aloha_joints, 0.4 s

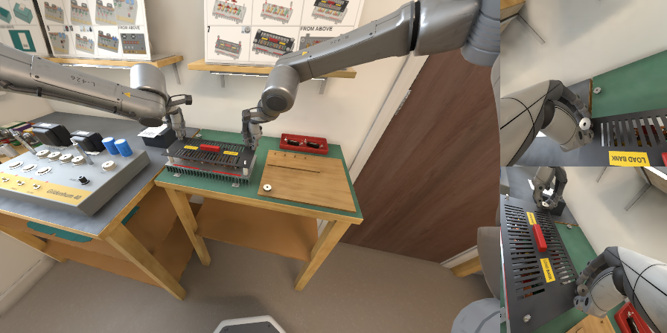R joints 120 52 -114 98 -86 39 -129, 632 -54 95, -1 1 -100, 93 37 0, 19, tips 16 34 134, 26 68 135, 7 70 135, -11 44 66. L joints 119 59 -122 109 72 -49 90, 717 208 97, -1 1 -100, -99 -14 1, 18, tips 16 -34 134, 25 -69 135, 6 -68 135, -10 -44 66. Torso joints 563. Base. Head -5 41. Camera 141 -8 420, 75 -6 -65, -8 -100 0
[2.075, 1.037, -2.133, 1.911, 1.258, -0.859, 1.568, 0.18, 0.016, -0.034, 0.134, 0.025, -0.069, 0.135, 0.006, -0.068, 0.135, -0.010, -0.044, 0.066, 2.103, 0.909, -1.984, 1.713, -1.495, 0.681, -2.258, 0.18, 0.016, 0.034, 0.134, 0.026, 0.068, 0.135, 0.007, 0.070, 0.135, -0.011, 0.044, 0.066, 0.563, 0.000, 0.000, 0.000, -0.083, 0.708]

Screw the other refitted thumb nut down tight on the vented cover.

[1.997, 1.133, -2.026, 1.808, 1.723, -0.543, 0.458, 0.03, 0.016, -0.048, 0.130, 0.024, -0.061, 0.133, 0.006, -0.061, 0.132, -0.010, -0.045, 0.063, 2.260, 0.662, -2.112, 1.643, -1.501, 1.045, -1.416, 0.04, 0.017, 0.048, 0.130, 0.025, 0.061, 0.133, 0.007, 0.063, 0.132, -0.011, 0.045, 0.061, 0.563, 0.000, 0.000, -0.001, -0.082, 0.708]
